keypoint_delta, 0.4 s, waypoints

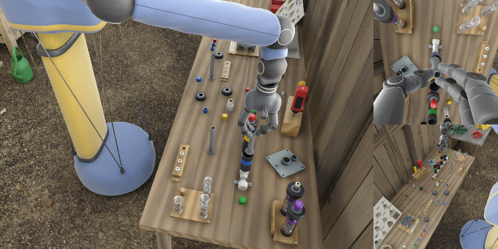R 230 768 749, -4 100 1, -98 -4 20, 4, tips 0 -15 176, 15 14 178, -15 9 178. Base. Camera 1019, 0 70 71, 100 0 0

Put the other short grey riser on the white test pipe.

R498512502496500501504500499t500510496i500491497m500493497 B500500499
